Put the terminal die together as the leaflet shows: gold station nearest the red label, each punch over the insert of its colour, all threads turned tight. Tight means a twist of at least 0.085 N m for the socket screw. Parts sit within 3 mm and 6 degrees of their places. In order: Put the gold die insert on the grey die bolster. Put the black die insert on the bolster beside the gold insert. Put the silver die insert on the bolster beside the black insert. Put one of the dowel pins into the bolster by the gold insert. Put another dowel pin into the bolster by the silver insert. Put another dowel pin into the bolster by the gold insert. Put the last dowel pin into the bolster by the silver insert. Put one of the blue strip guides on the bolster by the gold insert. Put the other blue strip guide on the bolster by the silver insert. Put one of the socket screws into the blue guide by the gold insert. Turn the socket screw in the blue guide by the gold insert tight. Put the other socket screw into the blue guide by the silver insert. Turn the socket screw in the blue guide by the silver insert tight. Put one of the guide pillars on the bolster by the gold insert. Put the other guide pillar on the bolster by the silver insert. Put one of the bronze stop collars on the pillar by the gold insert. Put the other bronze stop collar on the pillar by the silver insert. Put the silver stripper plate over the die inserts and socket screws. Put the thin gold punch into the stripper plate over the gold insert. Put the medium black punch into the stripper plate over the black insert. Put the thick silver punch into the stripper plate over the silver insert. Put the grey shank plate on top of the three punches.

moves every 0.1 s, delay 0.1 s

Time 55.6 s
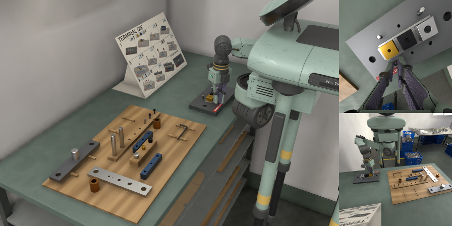C533 R558708592499600500588500548012e647655576

R500498500
R499487500
R496474498
R483471491500501499500
R469476483499502499500
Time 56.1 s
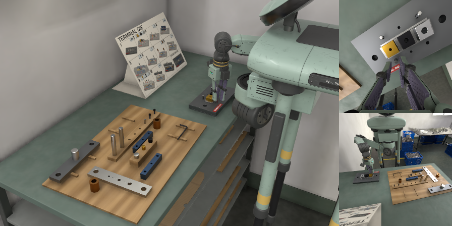C533 R557702591499600500588500548018e646652576

R459486478499503500500
R455494476500503501500e458484529
R453498475500503500500e451495536
R453499475500503500500e446505539
R453499475500503501500e444502532
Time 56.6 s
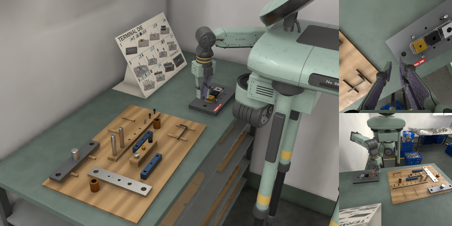C533 R536695581500600500590500543018e626642590

R454499475500503501500e442503527
R454499475500503501500e441498520
R452499475499503501500e438501517
R453499475500504501500e438501512
R453499475500504501500e439500506
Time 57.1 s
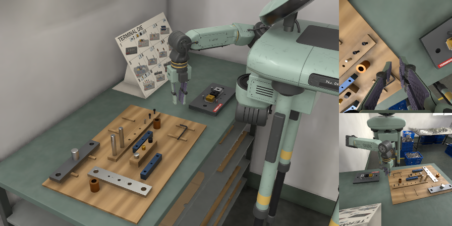C533 R512695567500600500592500538018e594642603

R454498476500503501500e439506503
R454499476500503501500e441505498
R457506478500503500500e449501494
R463512480e458500492
R477519488500501501500
